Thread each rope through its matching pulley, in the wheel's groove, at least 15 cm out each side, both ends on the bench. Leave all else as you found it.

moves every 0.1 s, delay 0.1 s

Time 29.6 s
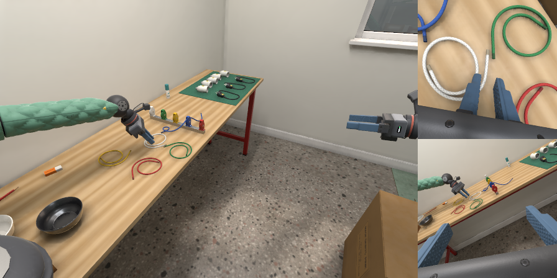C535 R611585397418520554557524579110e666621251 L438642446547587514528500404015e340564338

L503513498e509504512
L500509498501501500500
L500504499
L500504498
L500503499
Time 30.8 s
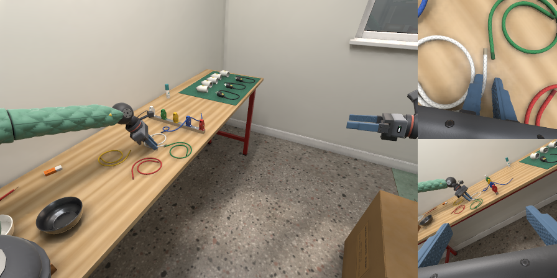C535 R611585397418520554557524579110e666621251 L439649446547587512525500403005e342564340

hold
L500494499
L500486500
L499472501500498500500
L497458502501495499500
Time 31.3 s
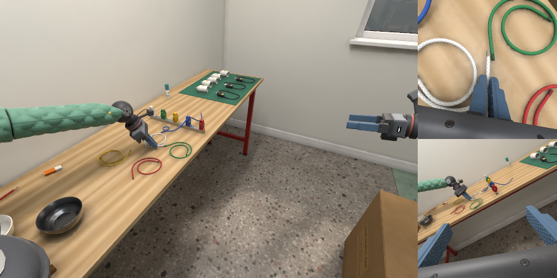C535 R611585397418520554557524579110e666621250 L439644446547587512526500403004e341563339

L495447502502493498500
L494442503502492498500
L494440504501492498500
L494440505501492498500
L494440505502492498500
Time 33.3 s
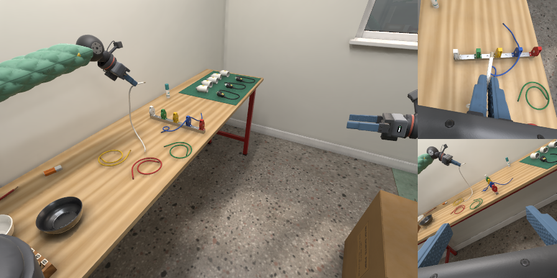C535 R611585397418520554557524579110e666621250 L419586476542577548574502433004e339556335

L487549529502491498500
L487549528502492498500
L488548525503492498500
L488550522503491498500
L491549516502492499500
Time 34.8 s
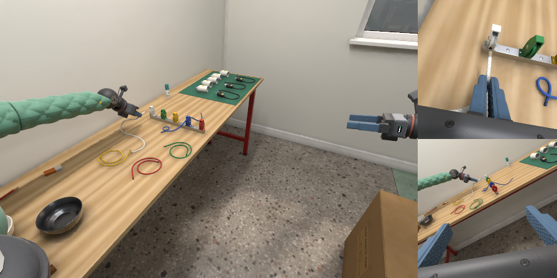C535 R611585397418520554557524579110e666621250 L409634494533571562589500454004e346566344

hold
hold
L502497502499500501500
L504497505498501501500
L507496509497501502500
L507496510497501503500
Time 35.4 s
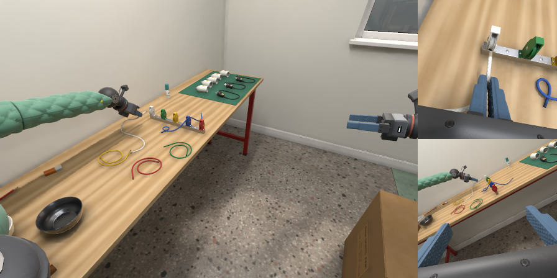C535 R611585397418520554557524579110e666621250 L410634496532573560588500453004e348567347

L508496509497501502500
L504496506498501501500
L503497502499500501500
hold
hold
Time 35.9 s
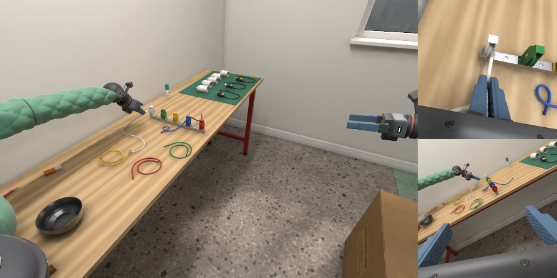C535 R611585397418520554557524579110e666621250 L413634500531576557588500452004e352567351

hold
L499497500
L498497501
L500497502
L503497503
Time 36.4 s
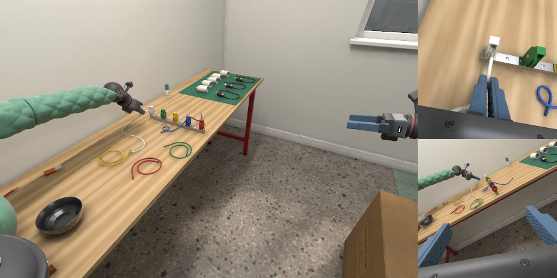C535 R611585397418520554557524579110e666621250 L412633501531576557588500452004e352568351

L505497506
L506497509
L507498510
L507498511
L506497512500500500500
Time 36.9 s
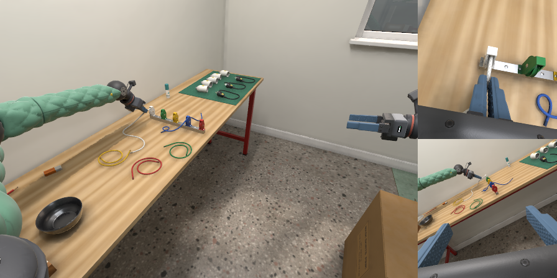C535 R611585397418520554557524579110e666621250 L415633506531576557588500452004e357569355

L508497513
L507497511
L506497508
L503497504
hold
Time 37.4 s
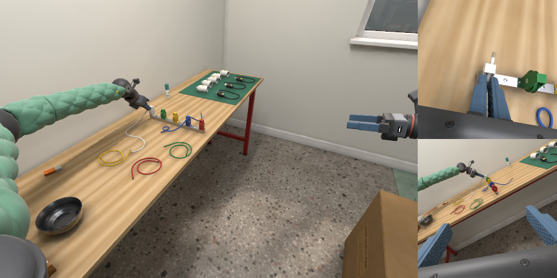C535 R611585397418520554557524579110e666621250 L418633511531577556588500452004e361571360

hold
hold
L501497499500500500524
hold
hold
hold
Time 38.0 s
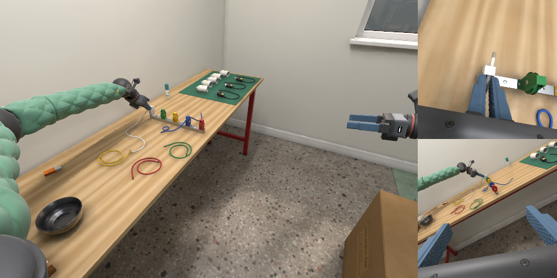C535 R611585397418520554557524579110e666621250 L418633512531577556588500452017e362571360

hold
hold
L501498501
L504498506498499501500
L508499511495499503500
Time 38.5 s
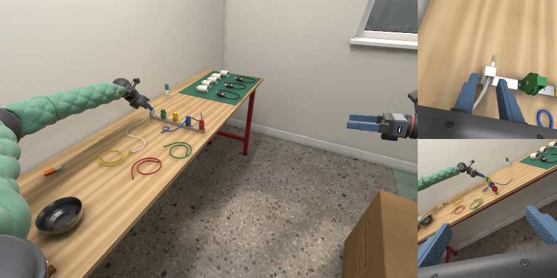C535 R611585397418520554557524579110e666621250 L418633513530577556588500452028e364571362

L512500516493499504500
R501499498 L511500516493499504500
L510499514494499504500
L506498509496499503500
R500497498 L504497504
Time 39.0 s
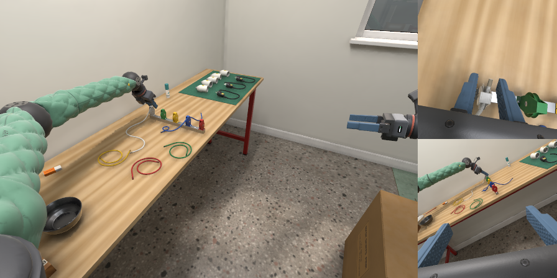C535 R611585396418520554557524579110e666621249 L423634521525585547588500453028e378572371

hold
hold
R500499499 L500498498500500500471
hold
R501499498
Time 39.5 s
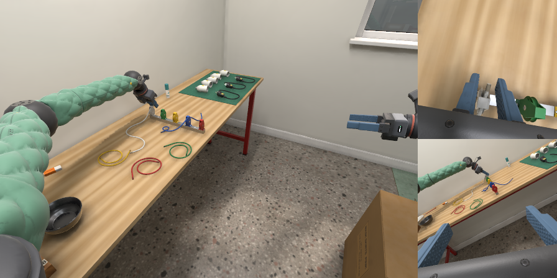C535 R611585397418520554557524579110e666621250 L423634521525585547589500454014e379572372

L500497499
hold
hold
L502498501
L506498507
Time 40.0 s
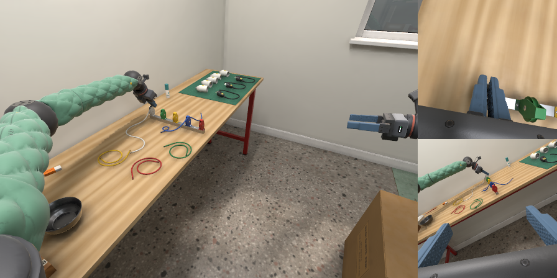C535 R611585396418520554557524579110e666621250 L423634522525585547589500454004e379572372

L513498514502498499500
R501499499 L521498521506495498500
L526500526510491497500e536507517
L531502527512490496500
R500498498 L534504526513489496500
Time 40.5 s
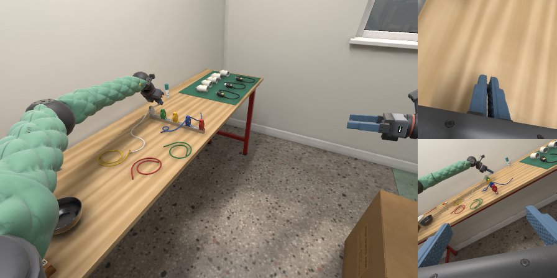C535 R611585396418520553557524579110e666621250 L434635533523578558593500463004e391574378

L535509524512490496500
L535515521509492496500
L533521517505496498500
L527521512
L517515506
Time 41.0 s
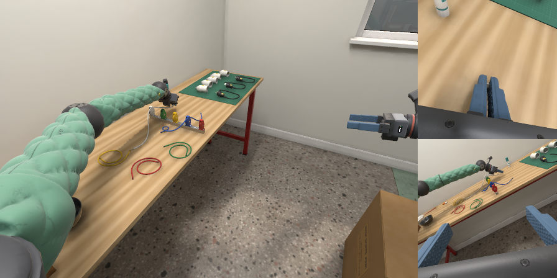C535 R611585396418520554557524579110e666621249 L450645545520569569596500473004e409580384

L509509502
R499498498
hold
hold
hold
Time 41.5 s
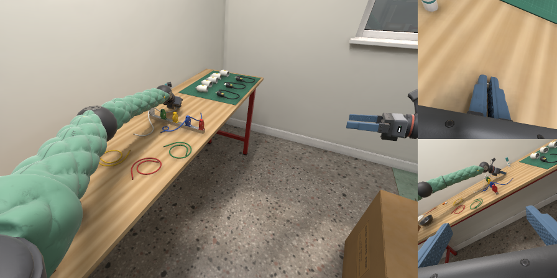C535 R610585396418520554557523579110e666621249 L452648546520569570596500473004e414582385

R501498499 L501497497501500500511
hold
L501496496
L501495496500500500500
L500493496
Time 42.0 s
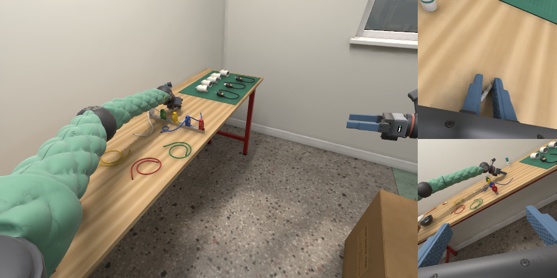C535 R610585396418520553557524579110e666621250 L452648546520569570596500473015e413582385

R501499498 L499486495500499500500
L498477492499495500540
L496470489496489499540
R500498498 L497469486494484498524
L498470482493481498500
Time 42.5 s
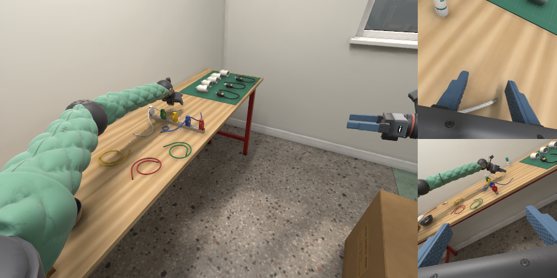C535 R611585396418520554557524579110e666621249 L451638543511572569599497487055e406575385

L501474478493481499500
L502477474493481499500
L504480472493481498500
L504481472493481498500
L504481472493481499500
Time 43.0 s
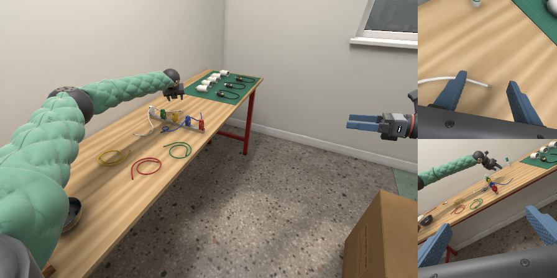C535 R610585396418520553557524579110e666621250 L451628532493579561598494518060e401567384

L504483470493481499500
L505485468493481498500
L503488468493482498500
L503489467492481498500
L503492466492481498500e511495504
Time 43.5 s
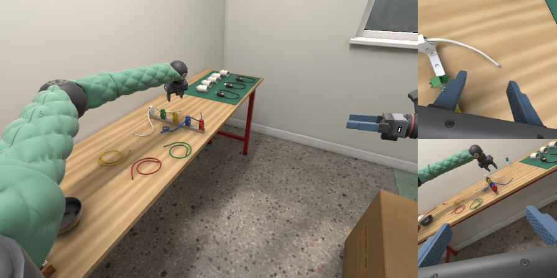C535 R611585396418520554557524579110e666621250 L453621515476586545584496553060e398561383

L503496466493481498500
L503497465493481498500
L503499465494481497500
L503499465496481496500
L502500465497480496500
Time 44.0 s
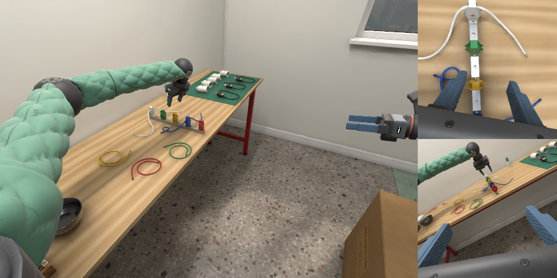C535 R610586396418520554557524579110e665621250 L454620498469591527562498579060e394560381

L503500464498480496500
L503501464498481496500
L503504465498481495500
L503507465498480495500
L503509466498480496500
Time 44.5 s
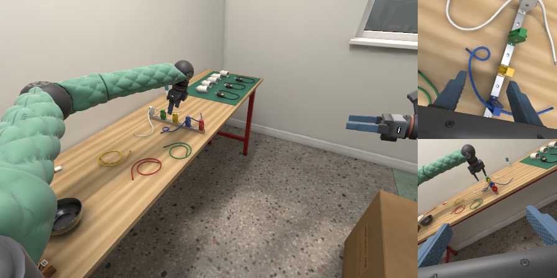C535 R611586397418520554557524579110e665621250 L455622482468594515533496594060e389561379

L503511467498481496500e497507498
L503514468498481495500
L503516469499480495500
L503517470499480495500
L502518471498481496500
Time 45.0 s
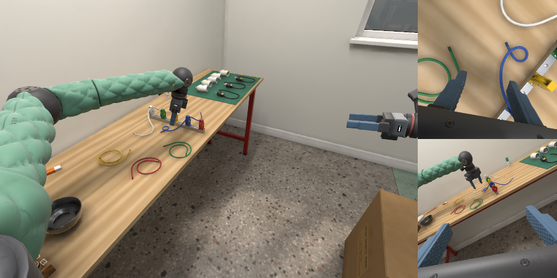C535 R611584397418520554557524579110e666621250 L457629465473596502495496600060e381564375

L503518471498481496500
L504515474499483496500
L502511480499486497500
L501506487499492498500
L501502494500497499500
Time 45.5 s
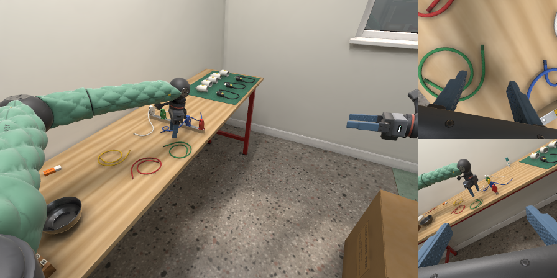C535 R611584397418520554557524579110e666621250 L458637454480598494468500595060e377568372

L501499497500499499500
hold
hold
L501506500500499500460
L502515501500498500460
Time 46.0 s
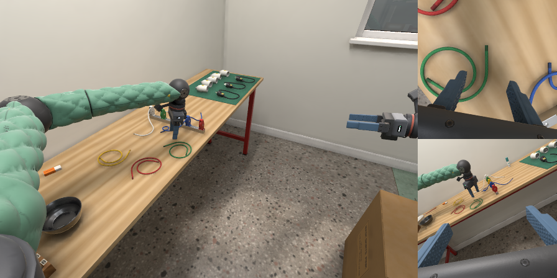C535 R611585397418520554557524579110e666621250 L459638454481598493467500594060e376569371

L503520501500497499460
L503519501501497499460
L501515500501498499479
L500511499e509503505
L500507498e509503505
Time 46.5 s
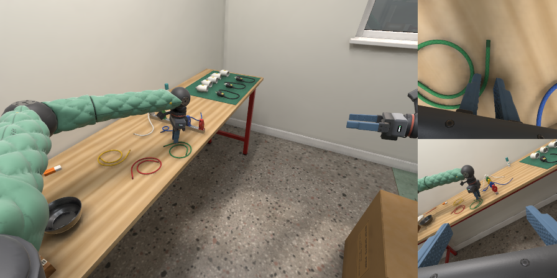C535 R611585397418520554557524579110e666621250 L459648455482598493463500593020e378572372

L500505498
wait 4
L500499499
hold
hold
L500499499500500501484
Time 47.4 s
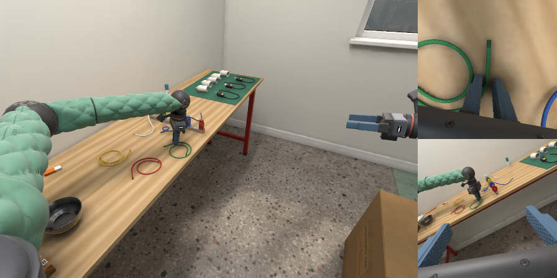C535 R611585397418520554557524579110e666621250 L459650455482598493463500593016e378572372

hold
L501499499500500500500
hold
L500495499
L500487499
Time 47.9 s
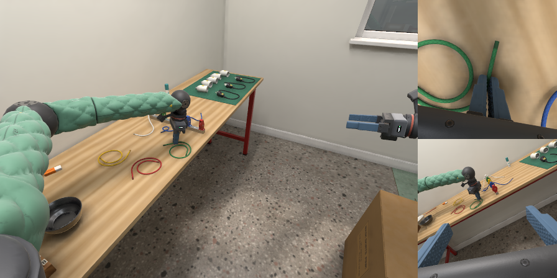C535 R611585397418520554557524579110e666621250 L459650455482598493463500593005e379572372

L500473498501505501500
L499460497501512502500
L499451496501517503500
L499450496500519504500
L500450497500520504500
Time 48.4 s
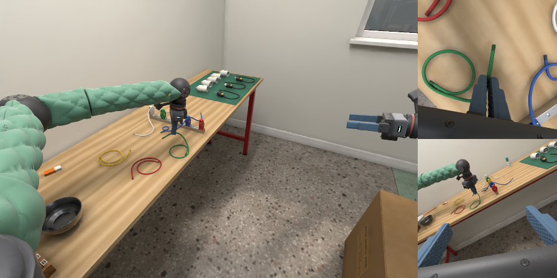C535 R611585397418520554557523579110e666621250 L459631454477597498484498599005e376566371

L499450497501520504500e504483504
L499450496501519504500e503482503
L499450496501519504500
L499449496501520504500
L499450496501519504500
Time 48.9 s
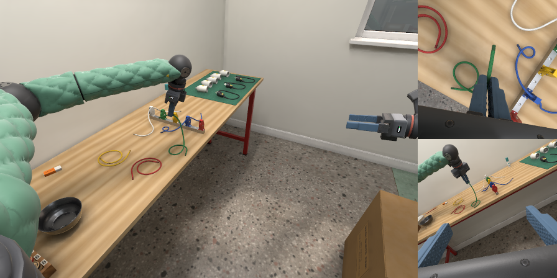C535 R611585397418520554557524579110e666621250 L458608453472596508516496599005e373559370

L500450496501519504500
L500451496501519504500
L500450495501519504500e501484500
L499450495500519503500
L499450496500519503500
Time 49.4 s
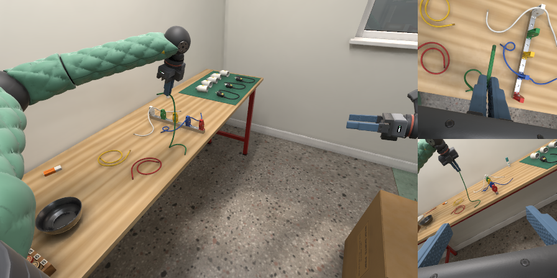C535 R611585397418520554557524579110e666621250 L458583451471594520549497587005e371550368

L499450497501519504500
L494460502502519504500
L485476512502519503500
L479499519502519502500
L479520521503519501500
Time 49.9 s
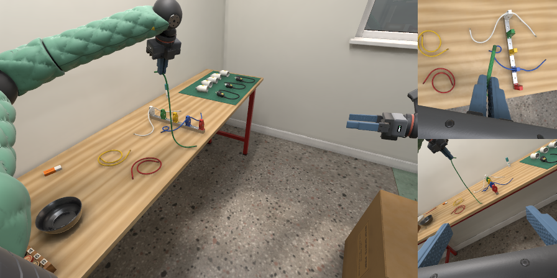C535 R611585397418520554557524579110e665621251 L453565454474592531576499565005e368545366

L480533521504520500500e486511490
L482536521504520500500e484512488
L483535519504519500500e486512489
L483537519504519500500e488513490
L483538520505520500500e489512490
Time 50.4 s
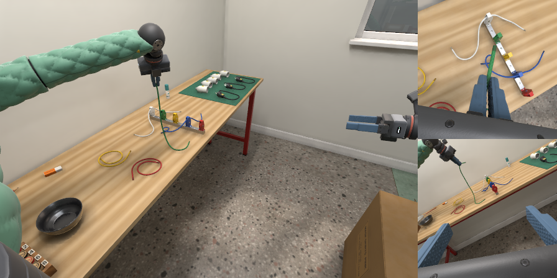C535 R611586397418520554557523579110e666621250 L443585467488589544595498531005e357552357

L483538520505520500500
L482535520504519500500
L483536519504519500500
L482537519504520500500
L483537519504519500500
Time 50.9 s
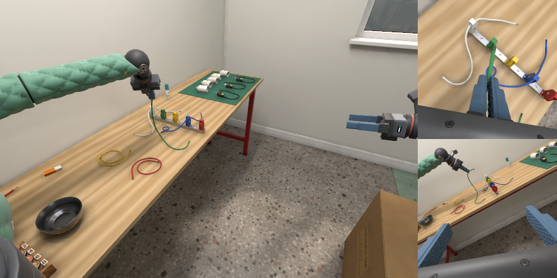C535 R611585397418520554557524579110e666621250 L433605478504586552600498496005e351557351

L484538517504519500500
L487540514504519500500
L489541509504519500500
L493543504504519500500
L496536500503515500500e505508505
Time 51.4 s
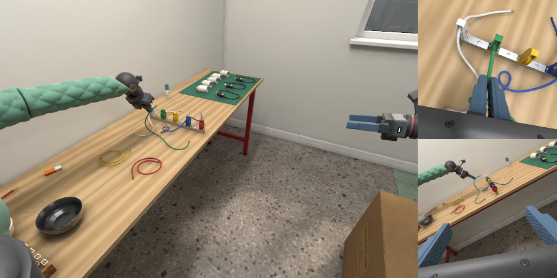C535 R611585397418520554557524579110e666621250 L427627485522582552593500462005e349561348

L499525498502509500500e506505506
L500512498501505499500e507502508
L501504498e506503506
L501498499500500500500
hold
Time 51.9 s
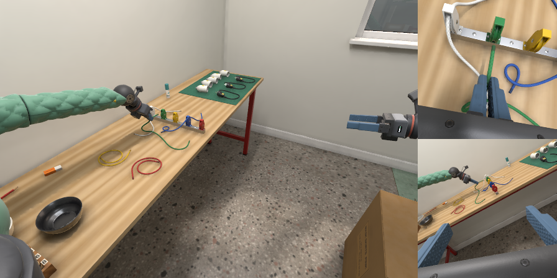C535 R611585397418520554557524579110e666621250 L426634485527581552589500454005e349562348

hold
L503498504499500501500
L506498509497500502500
L508498511496500502500
L508498509497500502500
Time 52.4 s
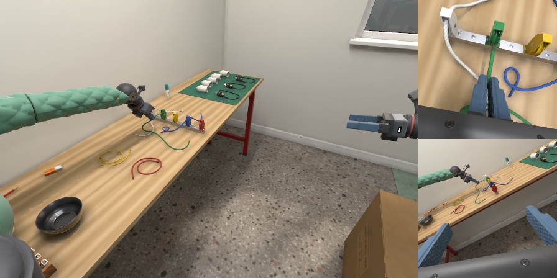C535 R611585397418520554557524579110e666621250 L429634488525584549589500454005e353563353

L504498505
hold
L500497498500500500500
hold
L501498499
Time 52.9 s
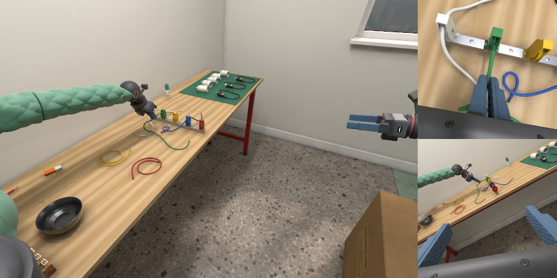C535 R611585397418520554557523579110e666621250 L429634490525585547589500454005e355563354

L502498502
L503498505
L505497507
L506497508
L507497510
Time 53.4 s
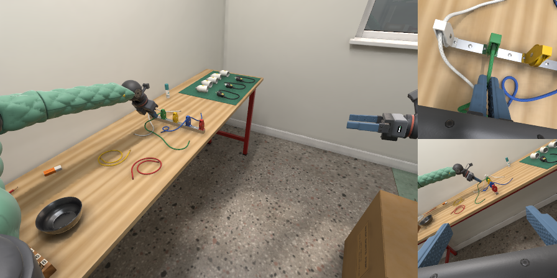C535 R611585397418520554557524579110e666621250 L431634492525585547589500454005e356563356

R501498498 L507497512
L507497513
L507497513
L508498512
L506498510
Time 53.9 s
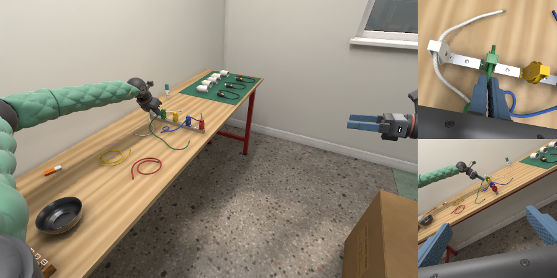C535 R611585397418520554557524579110e666621250 L434634499525585547589500454005e362564361

L503497506
L501497501
hold
hold
R500499499 L500498498500500500523
hold
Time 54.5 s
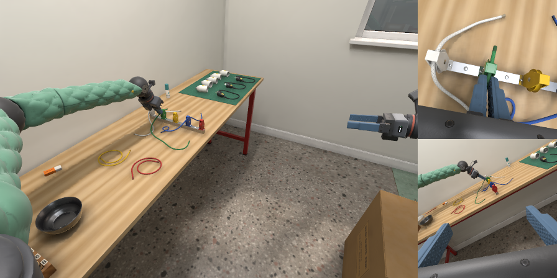C535 R611585397418520554557524579110e666621250 L435634502525585547589500454005e365565363

hold
L501497499
hold
L503497504
L506498510
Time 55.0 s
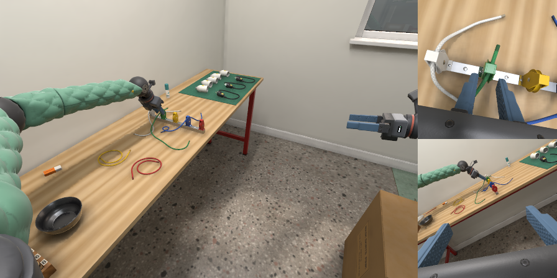C535 R611585397418520554557524579110e666621250 L436634502525585547589500454028e366565364

L510498515
L512498517
R501498498 L510497517
L509497514e527503518
L505497508
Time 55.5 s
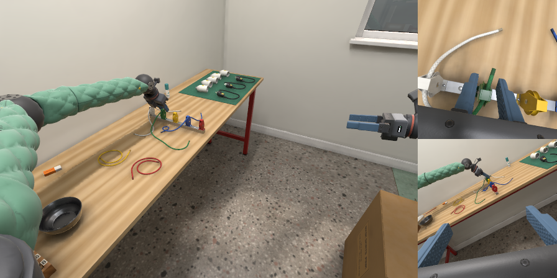C535 R611585397418520554557524579110e666621250 L440634511525585547589500454028e375566370

R500498498
hold
L499498498500499500472
L500498498
hold
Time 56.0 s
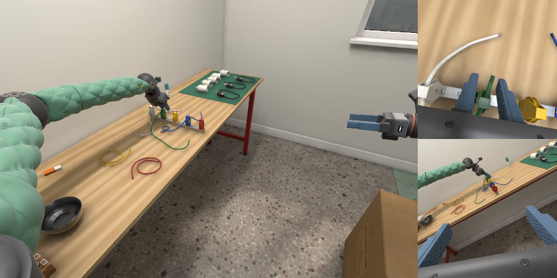C535 R611584397418520554557524579110e666621250 L441634512524585547589500455022e376565371

hold
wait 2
L500497499
L503497505
L507497512
L513498521504497499500
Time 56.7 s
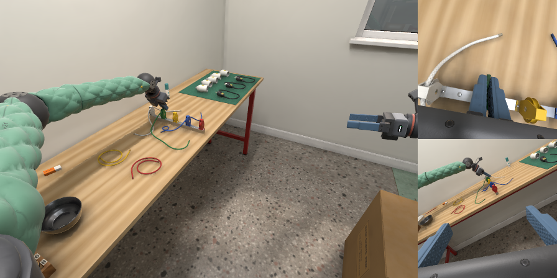C535 R611584397418520554557524579110e666621250 L441634514525585547589500454005e379566373

L516499528508494498500
L519502533511491496500
L520504537512489496500
L521508538512489496500
L520512536511491496500
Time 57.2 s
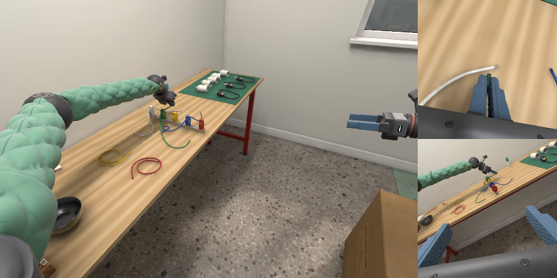C535 R611584397418520554557524579110e666621250 L450636531522576562594500467005e394571380

L518517532508494497500
L516521528
L512518518
L507514508
L502506502
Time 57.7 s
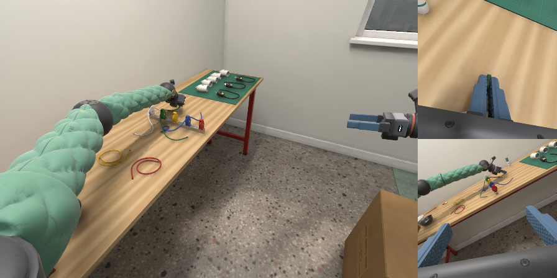C535 R611585396418520554557524579110e666621249 L457645545520570569596500473005e413578386

hold
R500498498
L500496496
hold
R501499499 L500496497500500500511
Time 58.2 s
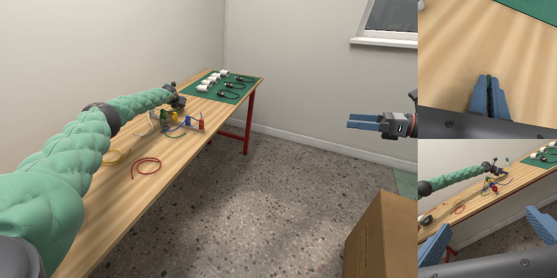C535 R610584396418520554557524579110e666621250 L458648546519569569596500473005e417580387

hold
L501496496
hold
L500495496
L499489495
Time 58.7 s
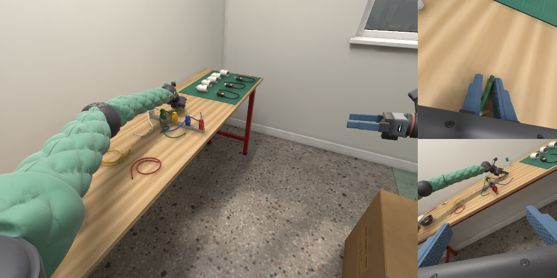C535 R610584396418520553557524579110e666621250 L458648546520569569596500473016e417580387

L498480493500500500540
L495467487499499501540
L493457480498499501523
L488456470497499501500e466474491
L486460462497499501500
